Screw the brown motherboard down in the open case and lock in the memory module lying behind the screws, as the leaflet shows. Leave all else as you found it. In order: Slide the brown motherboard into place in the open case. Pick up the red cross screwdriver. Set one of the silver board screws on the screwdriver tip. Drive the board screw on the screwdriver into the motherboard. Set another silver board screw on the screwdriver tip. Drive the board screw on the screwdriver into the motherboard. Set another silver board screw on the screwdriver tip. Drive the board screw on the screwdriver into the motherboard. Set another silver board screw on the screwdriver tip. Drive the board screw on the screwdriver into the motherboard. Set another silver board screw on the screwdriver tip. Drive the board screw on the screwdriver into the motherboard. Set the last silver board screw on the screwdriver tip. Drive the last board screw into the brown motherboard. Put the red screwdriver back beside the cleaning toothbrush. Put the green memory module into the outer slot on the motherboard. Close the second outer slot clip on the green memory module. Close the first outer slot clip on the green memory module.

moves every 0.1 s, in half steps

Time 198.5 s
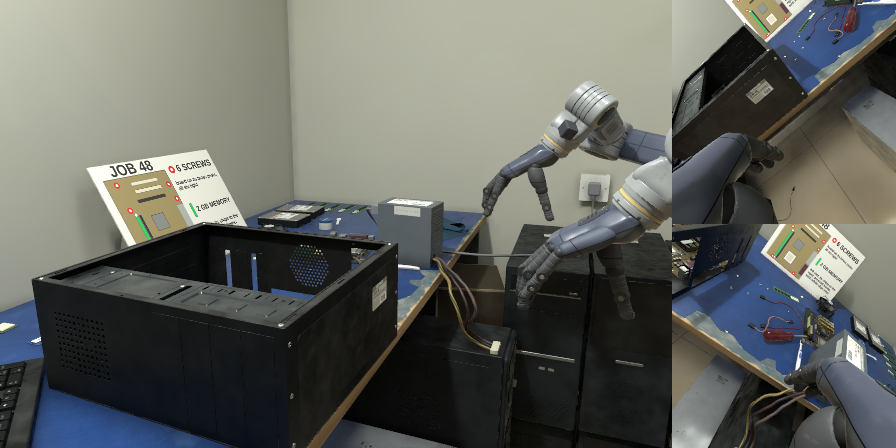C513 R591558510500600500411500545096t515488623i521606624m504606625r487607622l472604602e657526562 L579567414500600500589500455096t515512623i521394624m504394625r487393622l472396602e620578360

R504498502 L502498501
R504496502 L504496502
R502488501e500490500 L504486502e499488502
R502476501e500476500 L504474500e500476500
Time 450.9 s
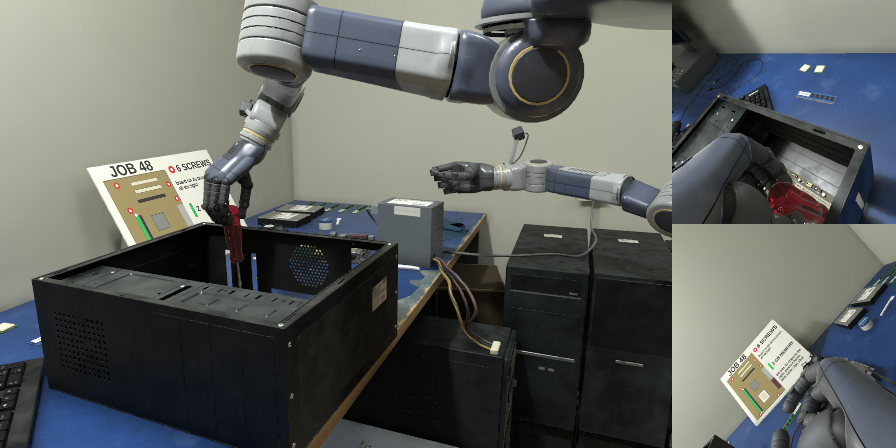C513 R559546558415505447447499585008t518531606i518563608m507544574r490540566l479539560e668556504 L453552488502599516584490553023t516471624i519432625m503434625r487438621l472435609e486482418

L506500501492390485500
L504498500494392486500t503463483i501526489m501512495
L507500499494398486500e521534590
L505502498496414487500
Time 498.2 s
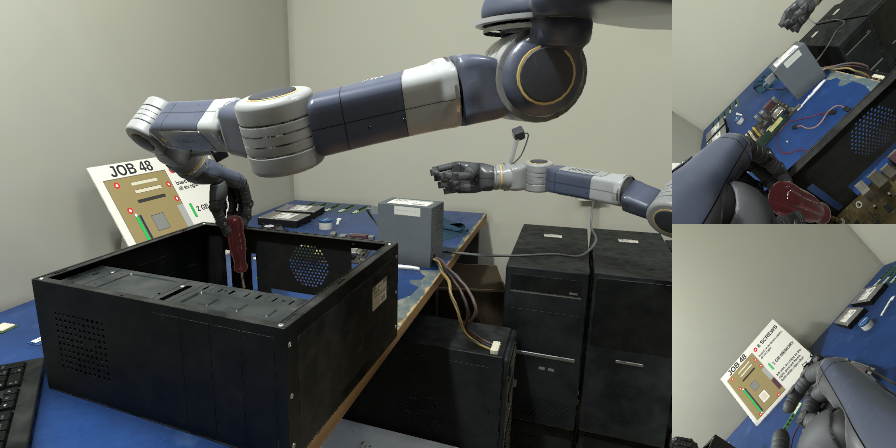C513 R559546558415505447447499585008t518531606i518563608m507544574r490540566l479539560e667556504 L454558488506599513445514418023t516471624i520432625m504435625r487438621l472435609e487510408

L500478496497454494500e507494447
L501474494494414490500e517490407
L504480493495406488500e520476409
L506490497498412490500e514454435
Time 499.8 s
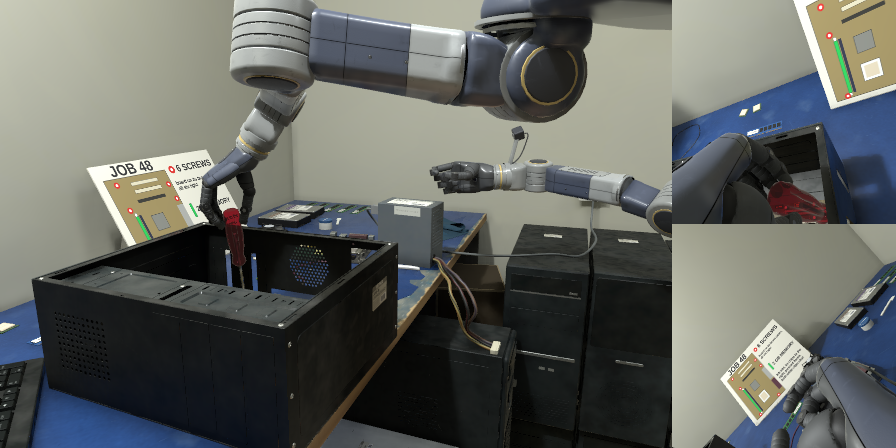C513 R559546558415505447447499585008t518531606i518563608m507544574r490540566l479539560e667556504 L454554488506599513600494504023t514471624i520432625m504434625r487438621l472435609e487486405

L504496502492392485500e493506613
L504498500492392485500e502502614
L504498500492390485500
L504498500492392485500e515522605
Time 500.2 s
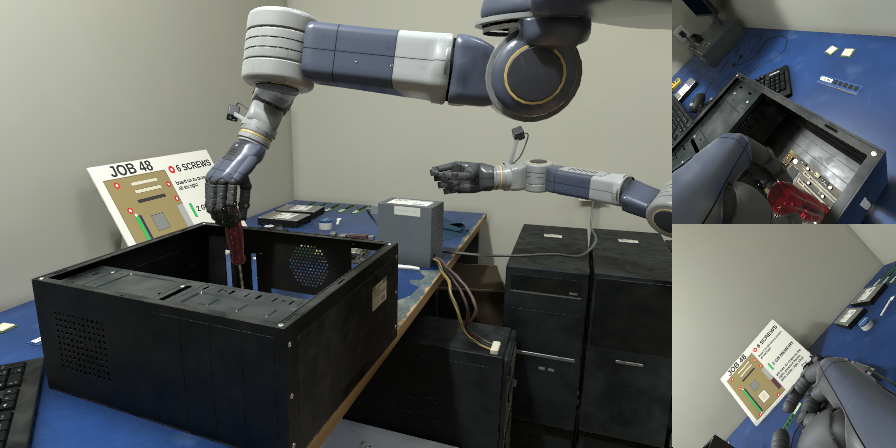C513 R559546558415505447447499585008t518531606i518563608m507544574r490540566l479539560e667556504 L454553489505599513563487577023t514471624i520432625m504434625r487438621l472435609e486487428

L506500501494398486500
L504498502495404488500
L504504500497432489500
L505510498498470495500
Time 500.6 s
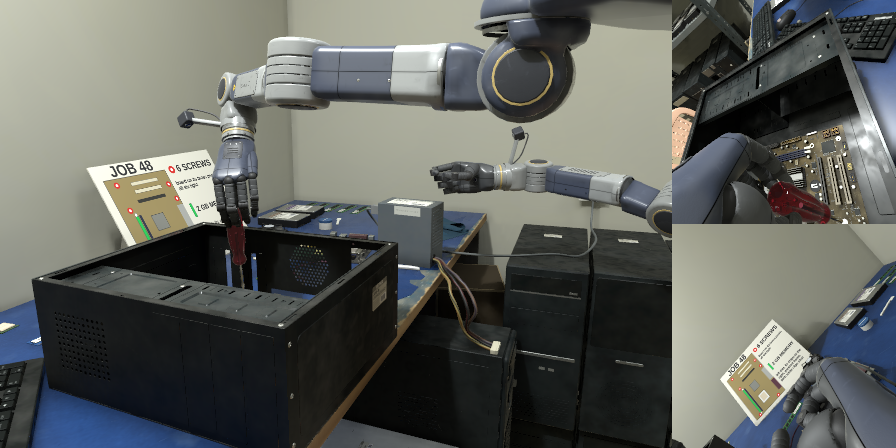C513 R559546558415505447447499585008t518531606i518563608m507544574r490540566l479539560e667556504 L454554490506599512499488599023t514471624i520432625m504434625r487438621l472435609e491493444

L504512497
L503508499
Lt505464483m501512495
L503500499
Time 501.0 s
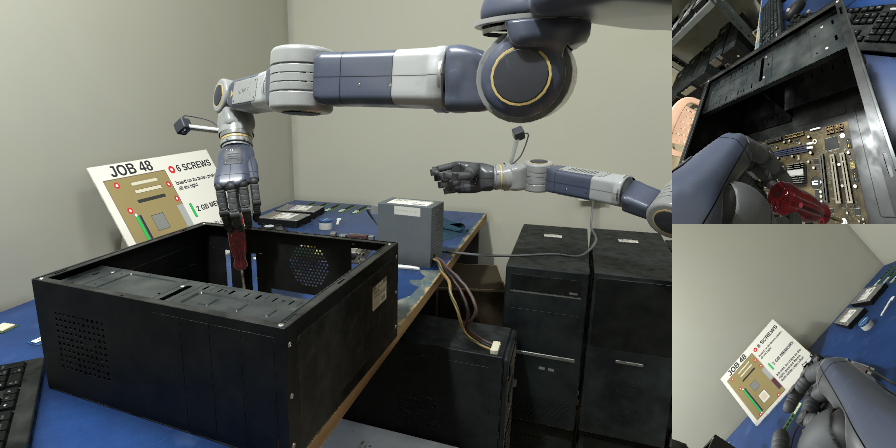C513 R560546558415505447447499585008t518531606i518563608m507544574r490540566l479539560e667556504 L454556490506599512496488599023t514471624i520432625m503434625r487438621l472435609e491495445

hold
hold
hold
L505498496
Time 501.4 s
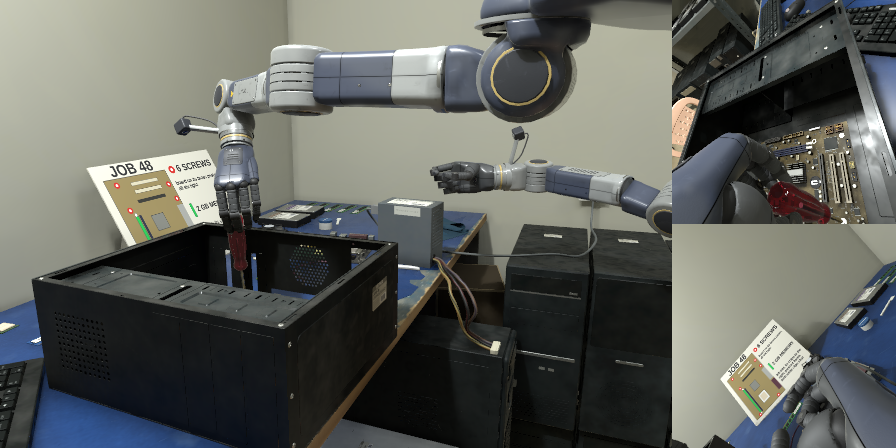C513 R559546558415505447447499585008t518531606i518563608m507544574r490540566l479539560e667556504 L454557490506599512496488599023t514471624i520432625m503434625r487438621l472435609e491495445

L506500497
L505502498
hold
L503502499
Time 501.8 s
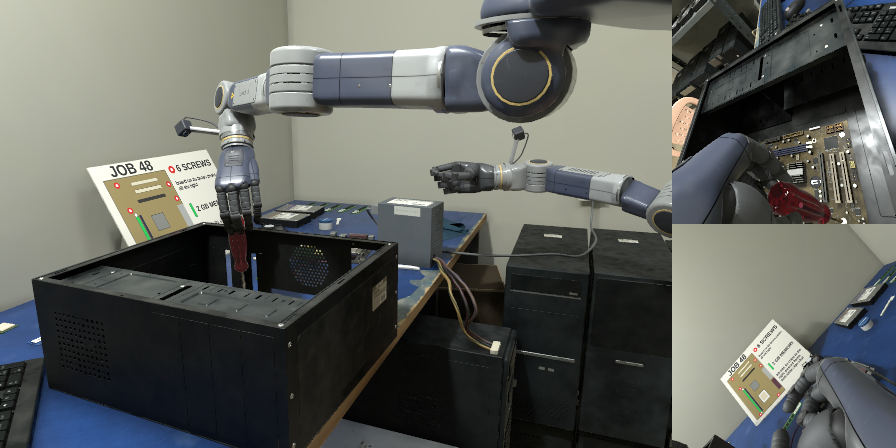C513 R559546558415505447447499585008t518531606i518563608m507544574r490540566l479539560e667556504 L454557490506599512496488599023t514471624i520432625m503434625r487438621l472435609e491495445

hold
L504500497
hold
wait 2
L503500499501524503500
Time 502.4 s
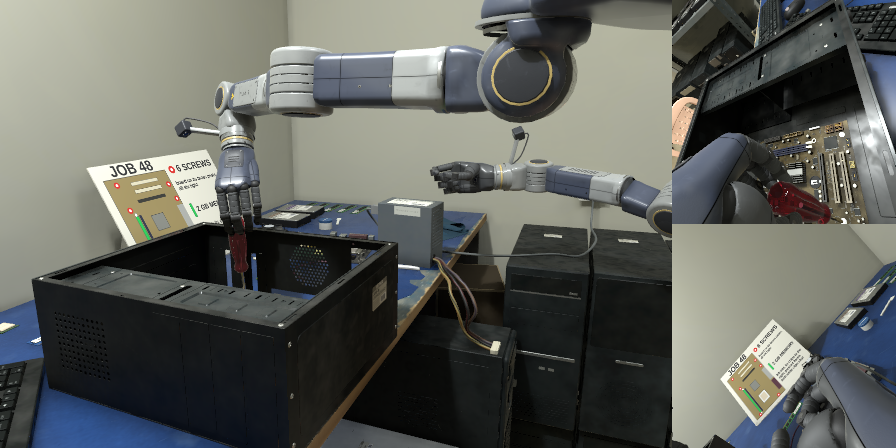C513 R560546558415505447447499585008t518531606i518563608m507544574r490540566l479539560e667556504 L455558489506599512496488599023t514471624i520432625m503434625r487438621l472435609e491496445

L501500498500546504500e492486476
L501500498502554505500
L502500496503554506500
L504502497503554506500e490482459
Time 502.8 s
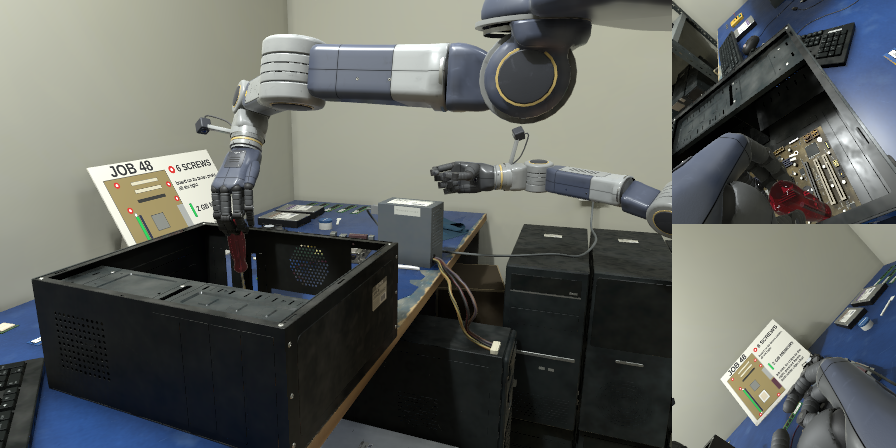C513 R560546558415505447447499585008t518531606i518563608m507544574r490540566l479539560e667556504 L454558489506599512533487593022t518471624i519431625m503436625r487438621l472435609e488492437

L504502497503550506500t499464484m501509496
L504500497502532505500
Lt496464484
hold
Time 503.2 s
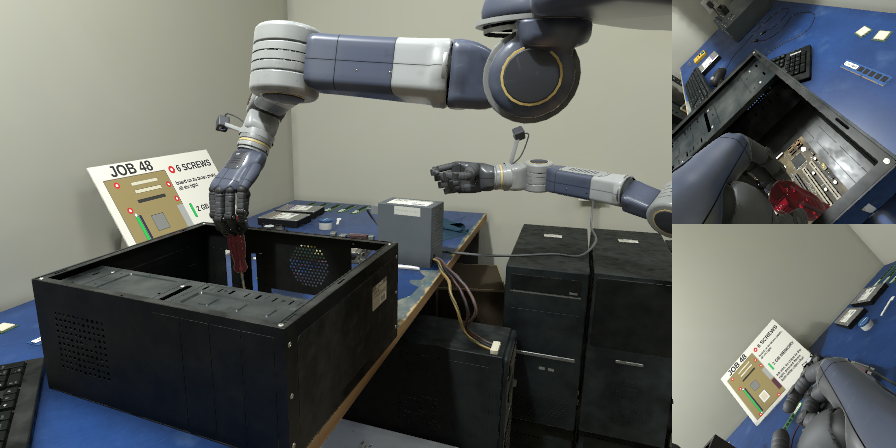C513 R560546558415505447447499585008t518531606i518563608m507544574r490540566l479539560e667556504 L455558489506599512555487582022t520470624i519431625m503436624r487438621l472435609e487490432

hold
L503504499t495464484
L504506497500502500500
L504506497500512500500
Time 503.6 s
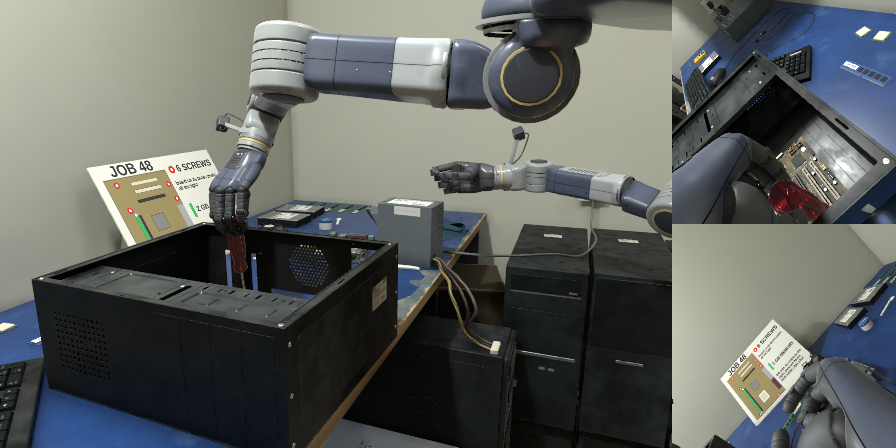C513 R560546558415505447447499585008t518531606i518563608m507544574r490540566l479539560e667556504 L455558489506599512555487582022t520470624i519431625m503436624r487438621l472435609e487490431

L503506499501520503500t494464483
L503506499501524503500
L503506499501526503500
L503506499501526503500
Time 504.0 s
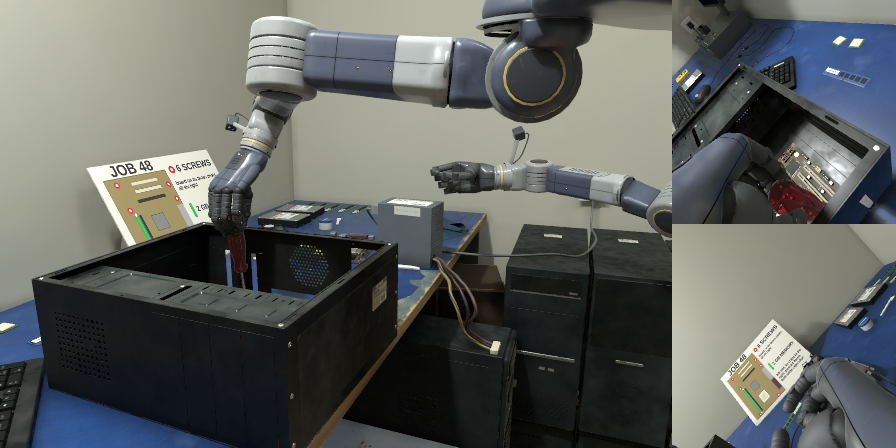C513 R560546558415505447447499585008t518531606i518563608m507544574r490540566l479539560e667556504 L455558489506599511568488572022t520470624i519431625m503436624r487438621l472435609e486489427

L503506499501524503500e498494486
Lt493464483
L503506499500506500500
hold
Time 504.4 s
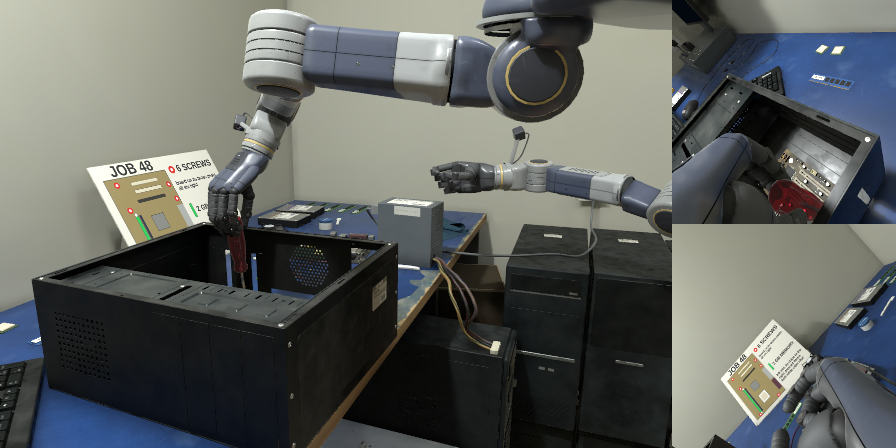C513 R560546558415505447447499585008t518531606i518563608m507544574r490540566l479539560e667556504 L455558489505599511576489564022t519470624i519431625m503436624r487438621l472435609e486488425

hold
L502506501502516501500
L503506499503530504500
L503506499502536505500
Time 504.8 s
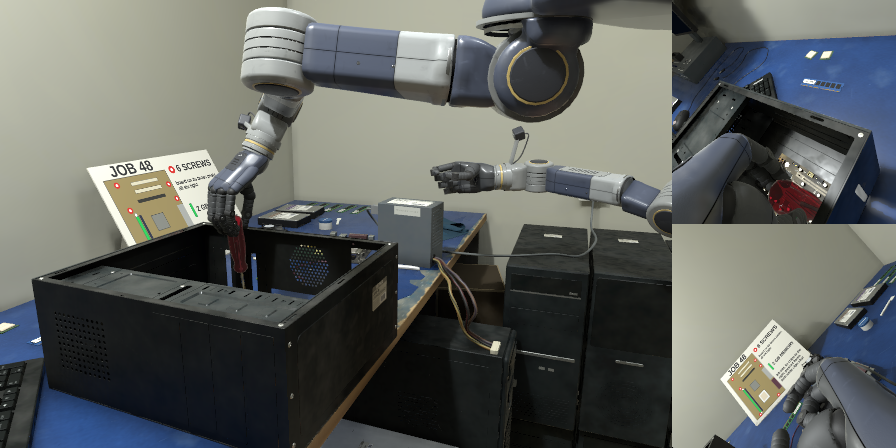C513 R560546558415505447447499585008t518531606i518563608m507544574r490540566l479539560e667556504 L455558489505599512582489556022t519470624i518431625m503436624r487438621l472435609e486487422

L503506499501536503500t492464483e500492475
L503506499501536503500
L503506499502536505500
L503506499502536505500
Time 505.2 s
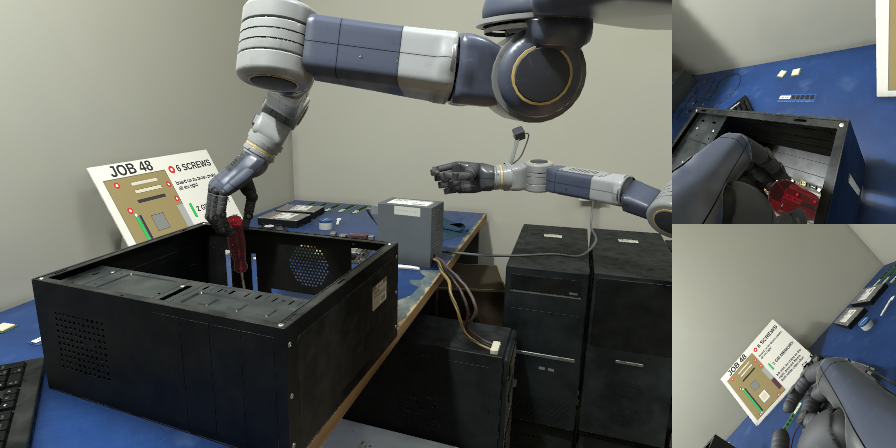C513 R560546558415505447447499585008t518531606i518563608m507544574r490540566l479539560e667556504 L455558489505599511594492533022t519470624i518431625m503436624r487438621l472435609e486486416

L503504499503534504500
L503504499502522501500
hold
Lt491464483
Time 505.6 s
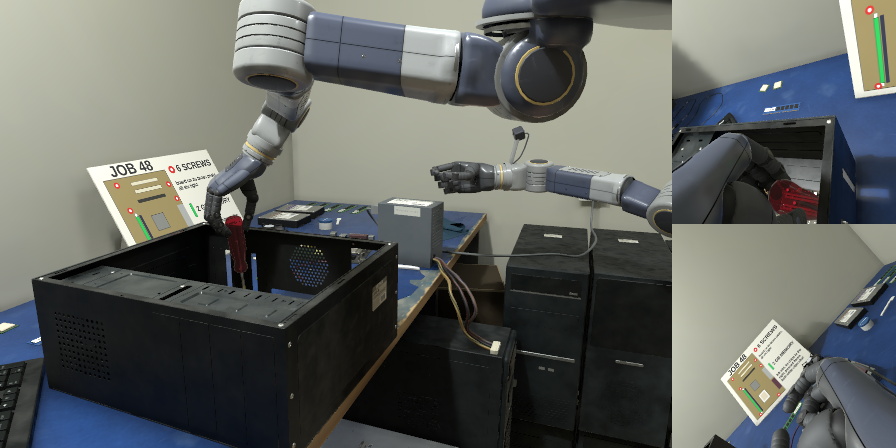C513 R560546558415505447447499585008t518531606i518563608m507544574r490540566l479539560e667556504 L455558489505599511598493519022t520470624i518431625m503436624r487438621l472435609e486486411

hold
R504500500501500498500 L502504501500500500500
R516500508506500492500 L503504499501488498500
R531502518510498485500 L503502499499476497500e499502529
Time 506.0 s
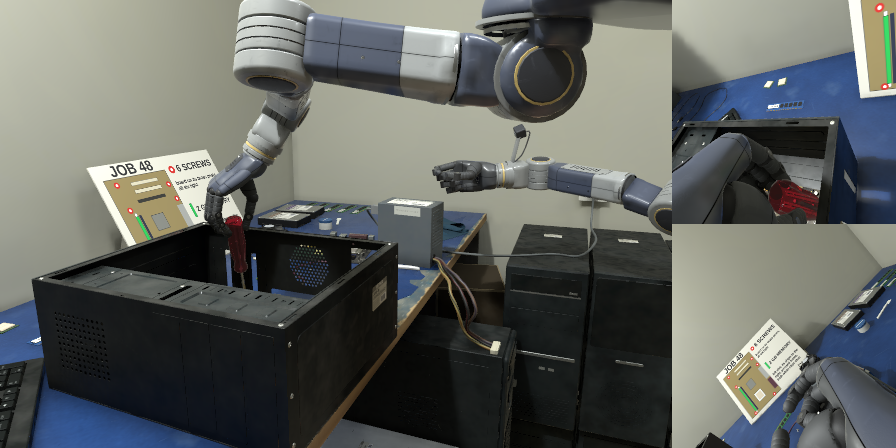C513 R562547559416510447447498585008t518531606i518563608m507544574r490540566l479539560e668555505 L455558488505599512596492526022t519470624i518431625m503436624r487438621l472435609e486486412

R546504528514498478500 L502500501497470496500t491463482i502528490m502509497
R558506537519498472500 L502500501498468495500
R565508540524498467500 L502498501498468495500
R568508542526498464500e541452535 L503496499497472496500t493464482i499526490e501500532
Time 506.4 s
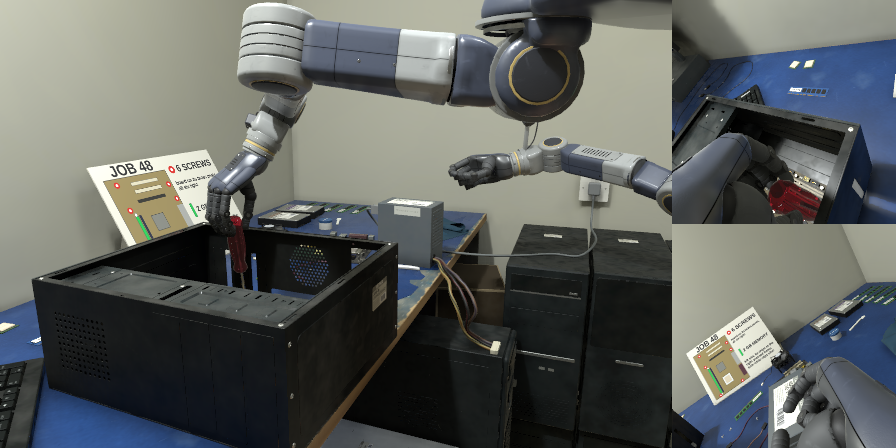C513 R575550568421536450446498584008t518531606i518563608m507544574r490540566l479539560e675549510 L455558489506599511586490549022t515470624i522431625m504434625r487438621l472435609e486487419

R569508545526498464500e538446536 L503494499499484497500t494464483i499526491m501512495
R571508546526498464500e531448532 L501486498500500500500
R570508543526498464500e526452527 L499470493503520504500t505466485i498523492m501516494
R569508541524498463500e524452524 L496456487504536505500t516468487i497517493m500518493
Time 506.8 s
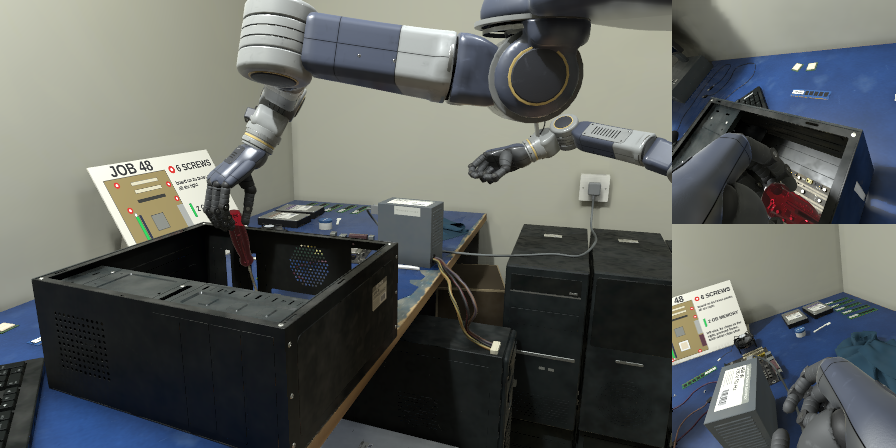C513 R590553579437565459444497583008t518531606i518563608m507544574r490540566l479539560e683538516 L454554488505599511589490544017t495467620i523438624m505431626r487438621l472435609e486484419

R569508541524498463500e520452522 L497448485503552506500t521471490i497513495
R568508542526496464500e517456520 L497446485503564508500t522472490m500517493e505488426
R566510541526496464500e514458516 L495440484504568509500t521471490m500516494e509504417
R565512543526498464500e513460514 L495432484505570507500i498518493m501515494e516500418
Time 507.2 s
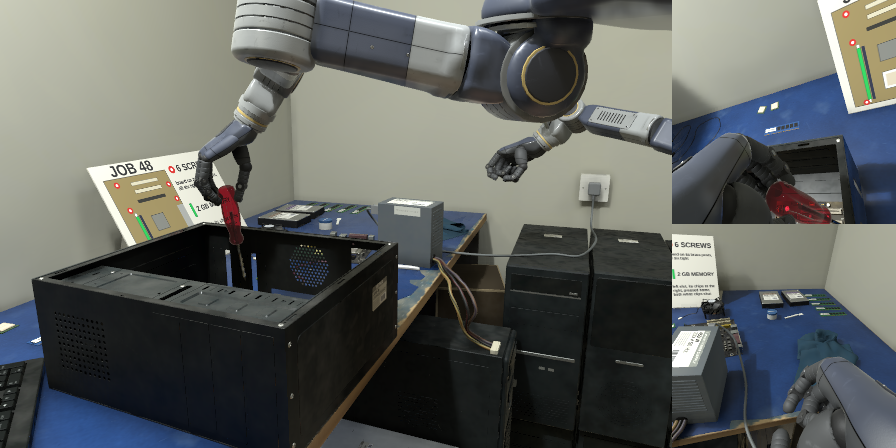C513 R606556589459587472441498581008t518531606i518563608m507544574r490540566l479539560e688528520 L453541485505599511600495497022t509470623i523433625m503433626r487438621l472435609e488481402

R565512543526498464500 L496422487504570509500t513468487i498520492e521490425
R565512540525498466500 L500416487505566512500t509467486i498522492m501512495e523492433
R562510537522498466500 L519418485503556520500t508466485
R555510533520498470500 L537424481500544530500t508464484i497524491m500513495e521508446
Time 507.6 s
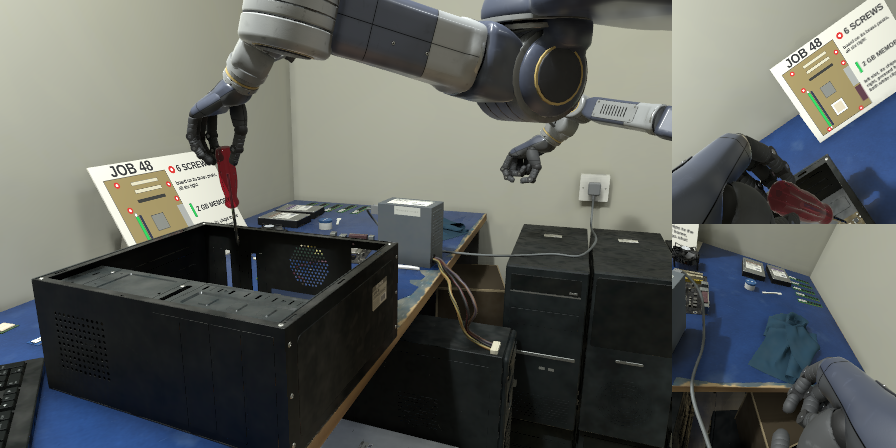C513 R621559599484598489439499579008t518531606i518563608m507544574r490540566l479539560e691521522 L455523482498599512588508452022t512470624i523432625m503434625r487438621l472435609e493479386

R546508528517500475500 L543436482501530532500t509464483e520510454
R538508522516500479500 L541452485502518530500
R529506517513500484500 L535464489501512523500e511504479
R520504513508500489500 L525474491501508516500e502522488
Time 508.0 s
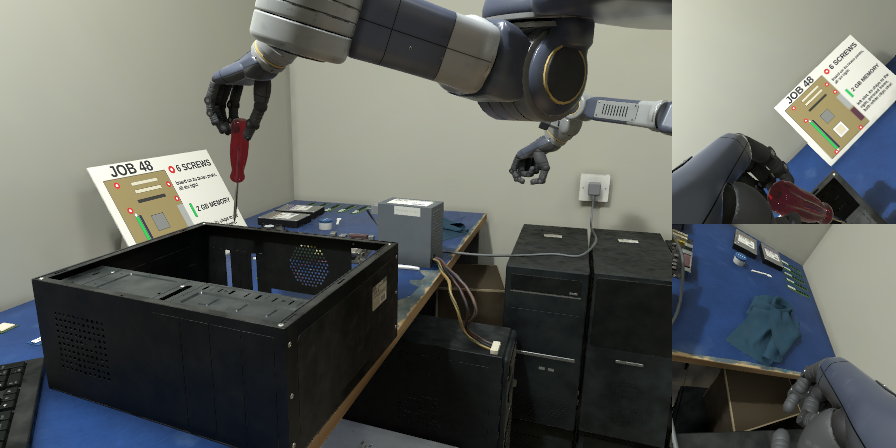C513 R629561605498600499439500579008t518531606i518563608m507544574r490540566l479539560e692518522 L462513480479597515577526441022t513470624i522432625m503435625r487438621l472435609e497480378

R511502506 L512488495501504507500e498518495
R503500499 L502498496499502502500e498506499
hold
hold
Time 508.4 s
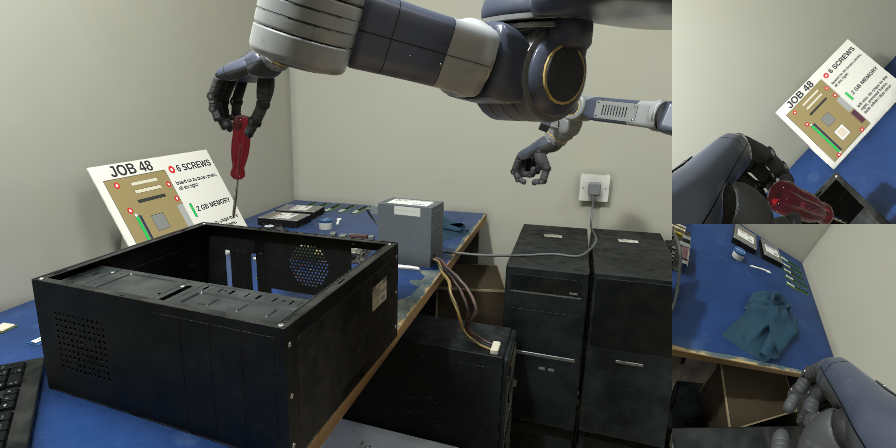C513 R630562605500600500439500579008t518531606i518563608m507544574r490540566l479539560e692518522 L463512479477596515575527440022t513470624i522432625m503435625r487438621l472435609e498482377

Lt509464483i498525490m502511495
hold
B499499505
B497495517
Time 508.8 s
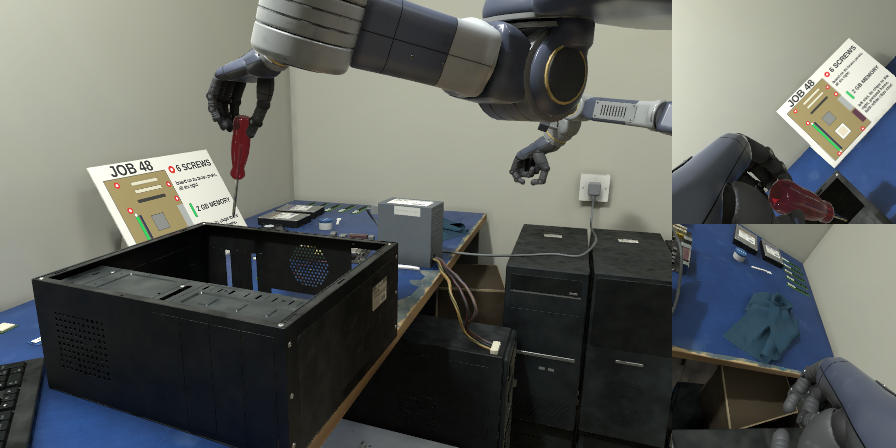C513 R628562605500600500438500579008t518531606i518563608m507544574r490540566l479539560e692518523 L462512477477596514576527441022t518470624i520431625m503435625r487438621l472435609e498482376

Lt504464483i500527489 B495491530
B494490532
B495493521
Lt502464483i500527490 B498498509
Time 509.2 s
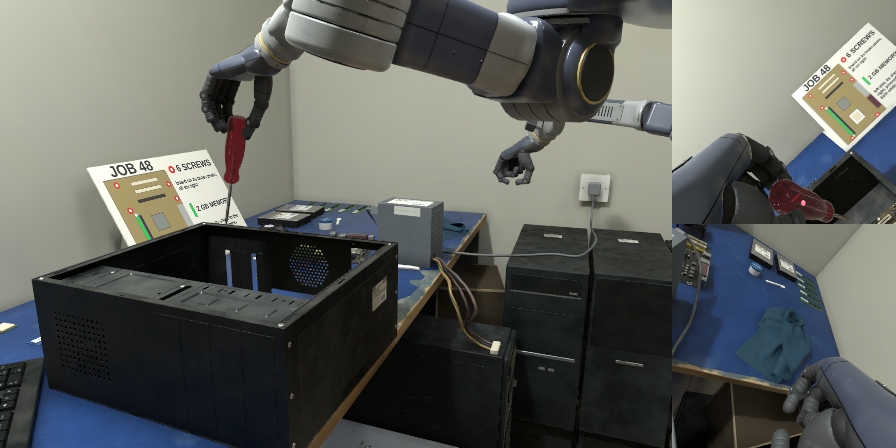C513 R619561605500600500432500574008t518531606i518563608m507544574r490540566l479539560e688518528 L464512464476596513580527447022t518470624i520431625m503435625r487438621l472435609e506482366

L499500502 B500500509
B501501518
B500500529
B500500538
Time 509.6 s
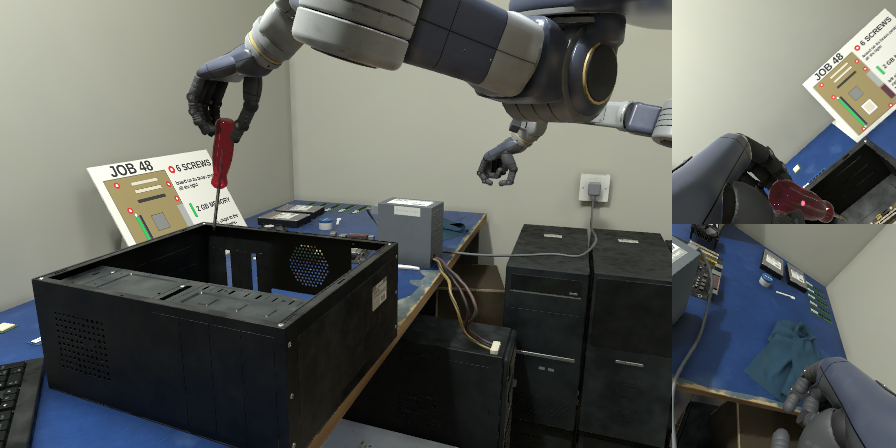C513 R605562605500600499427500569008t518531606i518563608m507544574r490540566l479539560e681518532 L459513455475596511584527452022t517470624i520431625m503435625r487438621l472435609e509482360

B500500546
Lt502464484 B500500553
B499500560
B500500566
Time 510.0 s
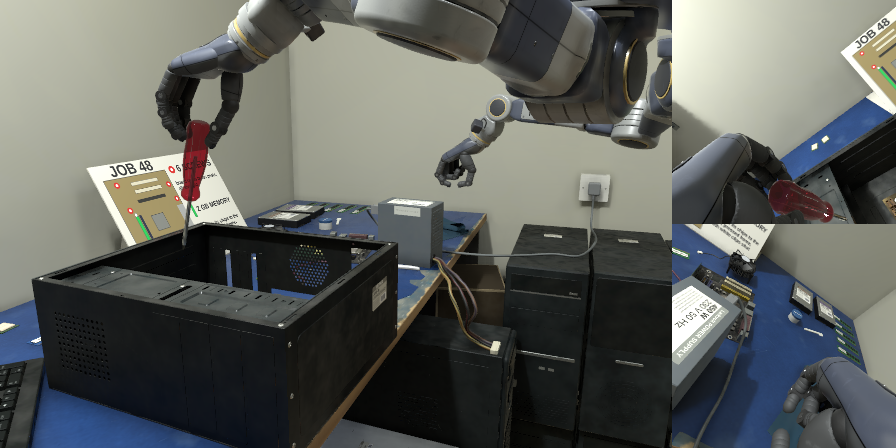C513 R574562599500600499417500555008t518531606i518563608m507544574r490540566l479539560e663518540 L457512426474596506591527467022t516470624i520431625m503435625r487438621l472435609e520482343

B500500571
B500500575
B500500578
Lt502464483 B500499579
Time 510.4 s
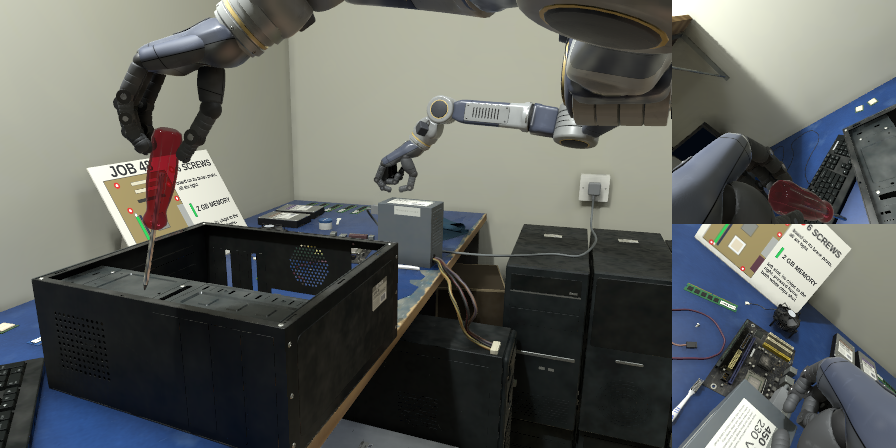C513 R533562583500600499406500534008t518531606i518563608m507544574r490540566l479539560e634518546 L459512387473596500596527490022t516470624i520431625m503435625r487438621l472435609e541482322

B499499578
B499500576
B500500574
B500500571
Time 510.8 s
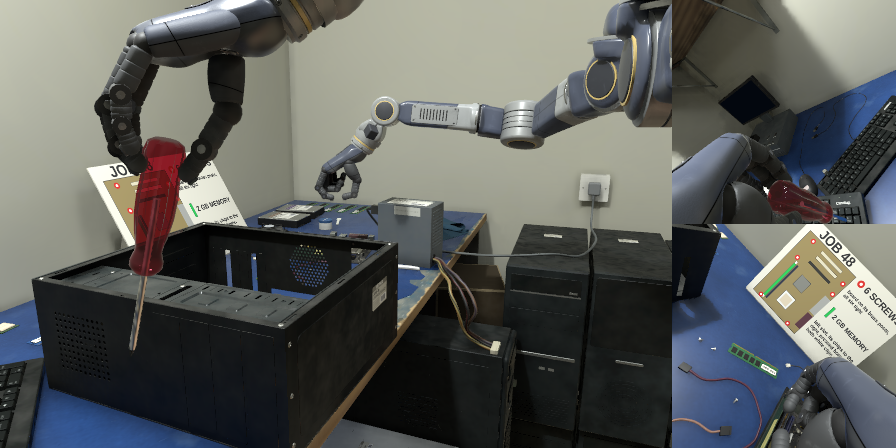C513 R498561558500600500401500511008t518531606i518563608m507544574r490540566l479539560e604518546 L472512351473596494596527512022t514470624i520431625m503434625r487438621l472435609e566482306

B500500566
B500500559
B500500552
B500500545
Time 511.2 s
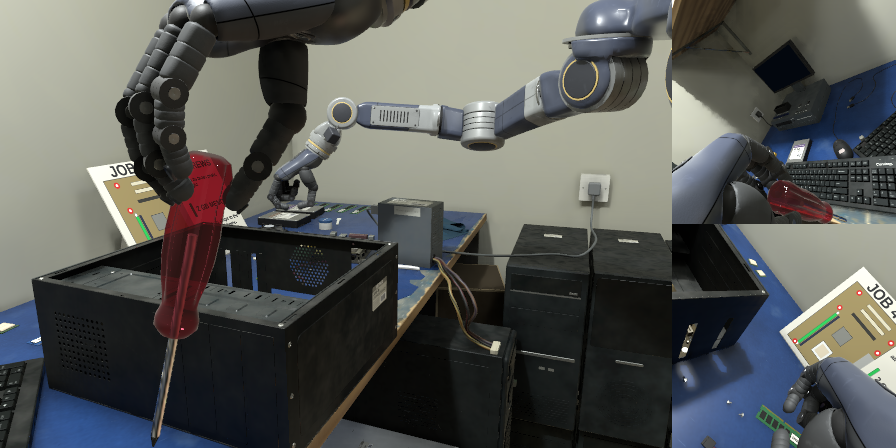C513 R475561534500600500400500494008t518531606i518563608m507544574r490540566l479539560e581518540 L486512325475596489592527529022t514470624i520431625m503434625r487438621l472435609e589482298

B500500537
B499500527
B499500517
B500500508
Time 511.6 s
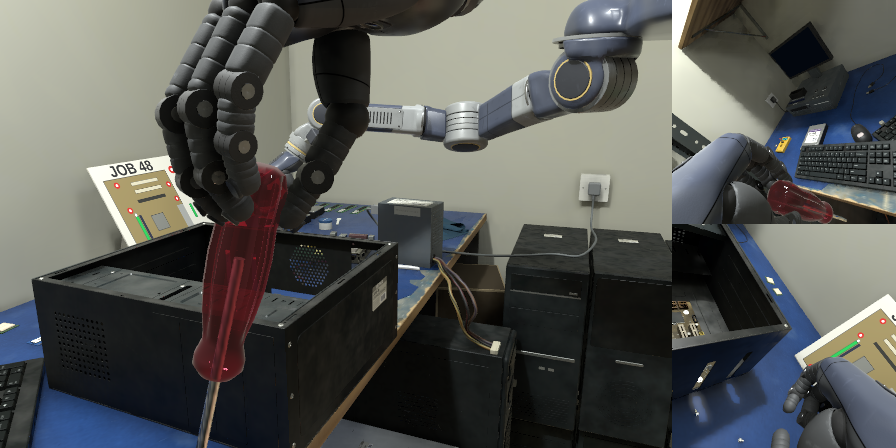C513 R467561523500600500401500486008t518531606i518563608m507544574r490540566l479539560e570518536 L494512315476596488589527536022t514470624i520431625m503434625r487438621l472435609e600482295

hold
hold
hold
hold
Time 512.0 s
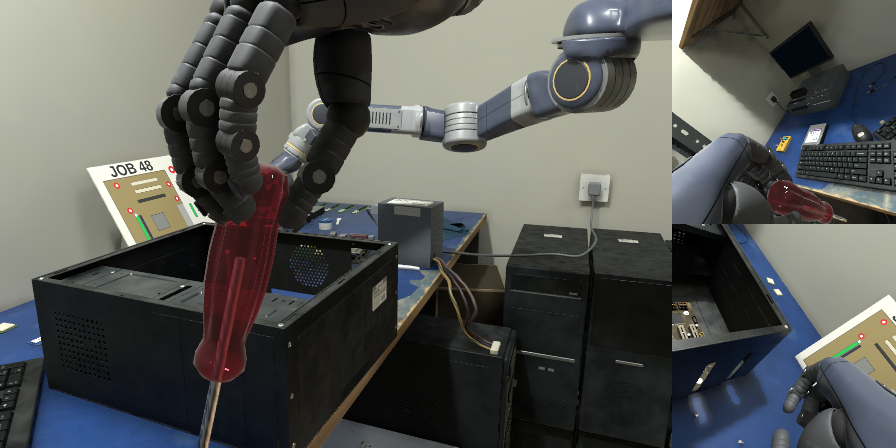C513 R467562523500600500401500486008t518531606i518563608m507544574r490540566l479539560e570518536 L494512316476596487589527536022t514470624i520431625m503434625r487438621l472435609e600482295

hold
R501516503
R496538507
R493556510
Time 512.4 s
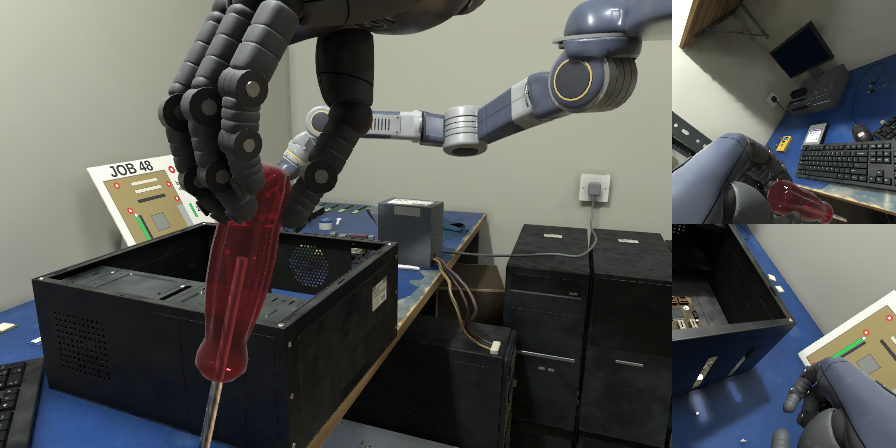C513 R466567524500600499401500486008t518531606i518563608m507544574r490540566l479539560e570520535 L494512315476596487589527536022t514470624i520431625m503434625r487438621l472435609e600482295

R491566513
R489570512
R490568511502502501500e486522479
R493558510e487516482
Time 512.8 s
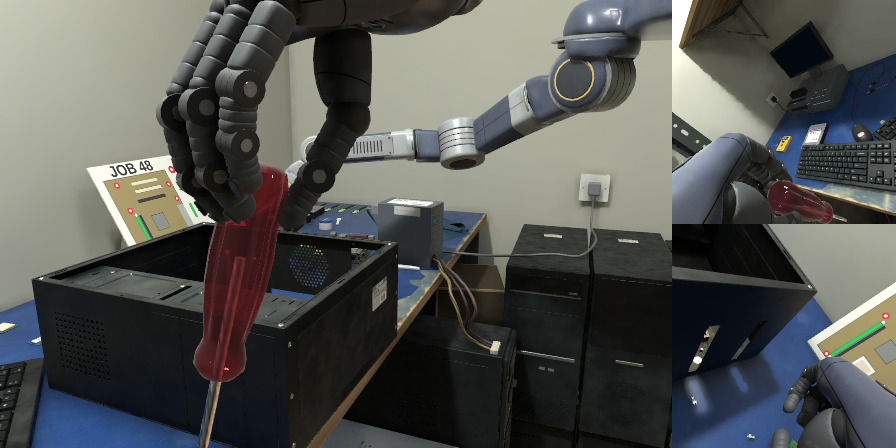C513 R464583526501600500401501487008t518531606i518563608m507544574r490540566l479539560e567526531 L494512316476596487589527536022t514470624i520431625m503434625r487438621l472435609e600482295

R494546511e489514483
R496534507
R500526504 Lt506464484m501512495
R499512502
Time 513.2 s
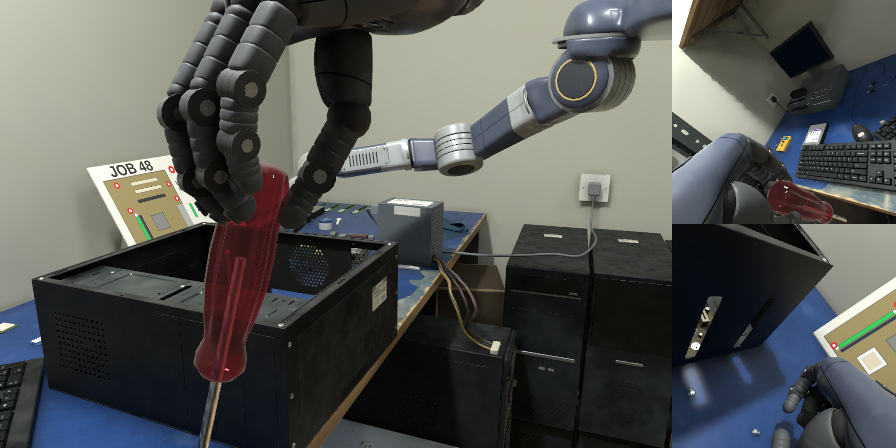C513 R463590528500600500401500487008t518531606i518563608m507544574r490540566l479539560e565529528 L494512316476596487589527536022t514470624i520431625m503434625r487438621l472435609e600482295

R502502501
hold
hold
R502518501500486500500
R502538501500472500500
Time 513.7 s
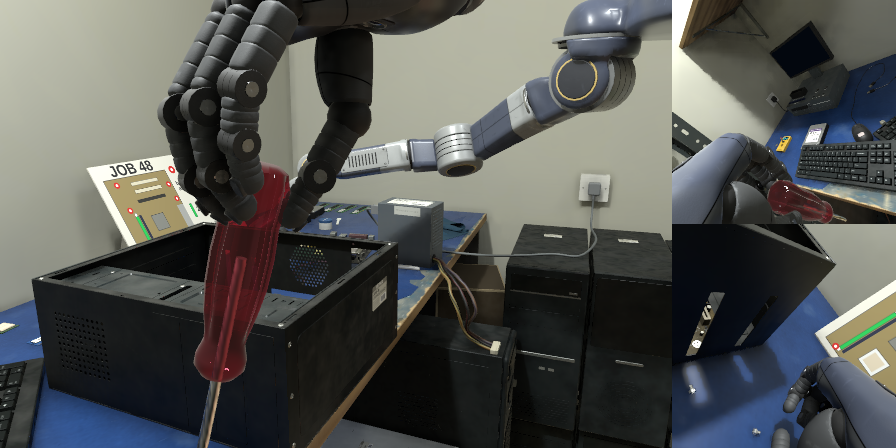C513 R462592528500600500402500483008t518531606i518563608m507544574r490540566l479539560e564529527 L494512316476596487589527536022t514470624i520431625m503434625r487438621l472435609e600482295

R500546500500472500500
R500544500499478502500
R503538499499488502500
R504526500502496501500
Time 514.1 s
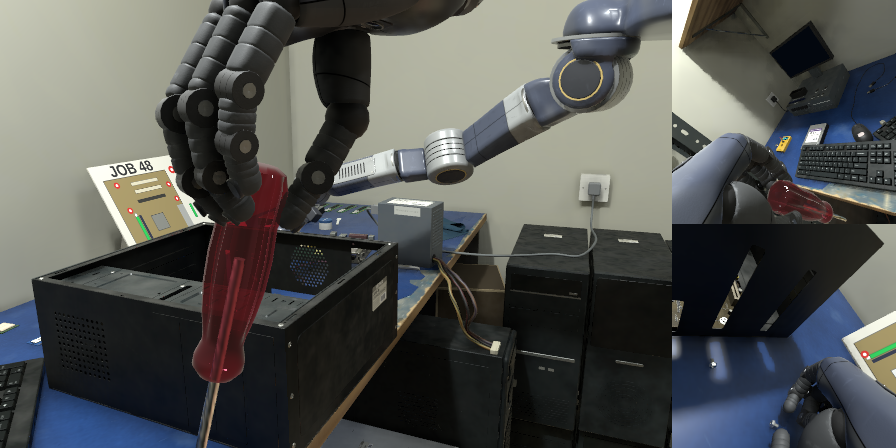C513 R462602528500600499406500467008t518531606i518563608m507544574r490540566l479539560e558531520 L494512316476596487589527536022t514470624i520431625m503434625r487438621l472435609e600482295

R504512500
hold
hold
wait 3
R501498498
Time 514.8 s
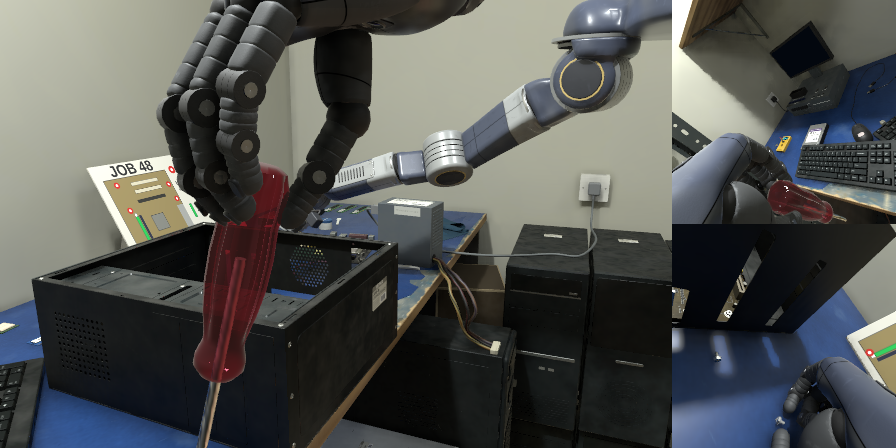C513 R462604528500600500406500467008t518531606i518563608m507544574r490540566l479539560e558532519 L494512316476596487589527536022t514470624i520431625m503434625r487438621l472435609e600482295

hold
hold
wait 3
R503500499
R503502499
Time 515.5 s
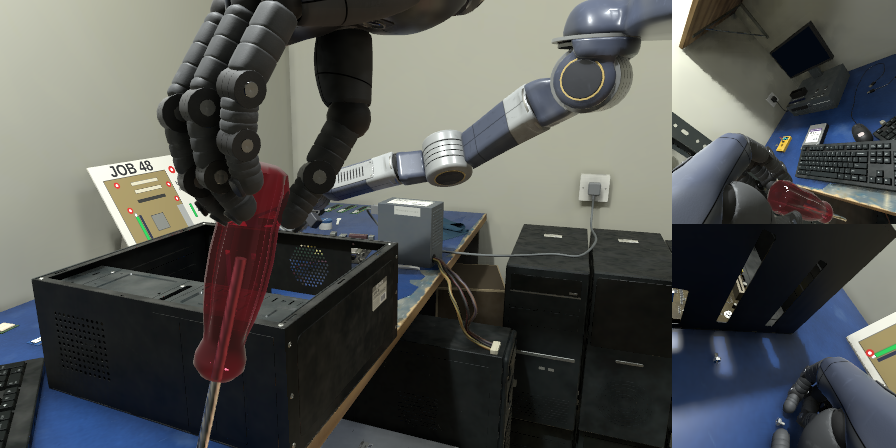C513 R462604528500600500406500467008t518531606i518563608m507544574r490540566l479539560e557532519 L494512316476596487589527536022t514470624i520431625m503434625r487438621l472435609e600482295

R504502500
hold
hold
Rt500504500i500496500
Rt500505500i500495500
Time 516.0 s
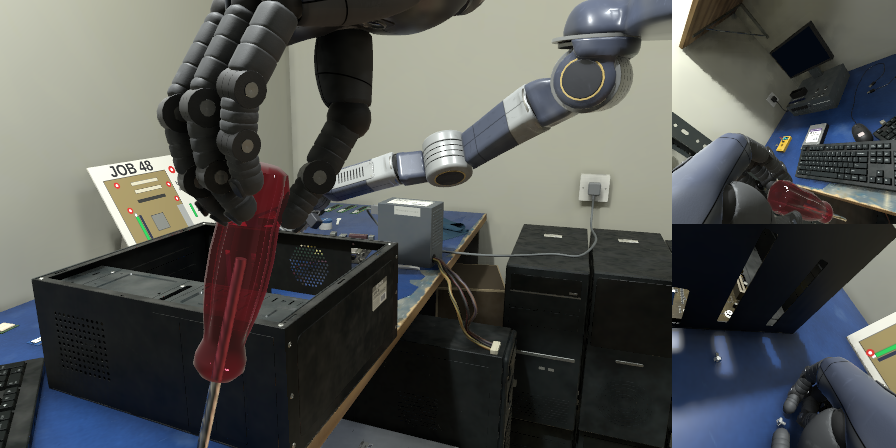C513 R462604528500600500406500467005t518532606i518562608m507544574r490540566l479539560e557532519 L494512315476596487589527536022t514470624i520431625m503434625r487438621l472435609e600482295

hold
Ri501495500 Lt504465484
Ri501495500
Rt500501500
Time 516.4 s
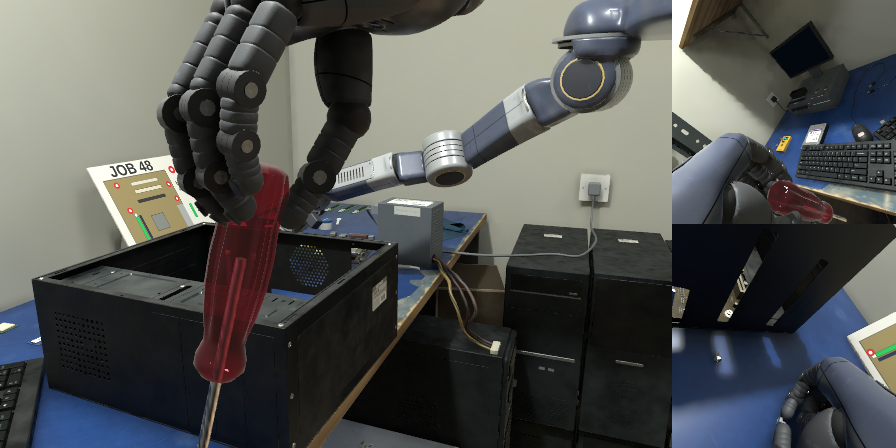C513 R462604528500600500406500467000t518536606i519556607m507544574r490540566l479539560e557532519 L494512315476596487589527536022t514470624i520431625m503434625r487438621l472435609e600482295

Rt500502500i500496500
Rt500503500i500496500
Rt500503500
Rt500504500
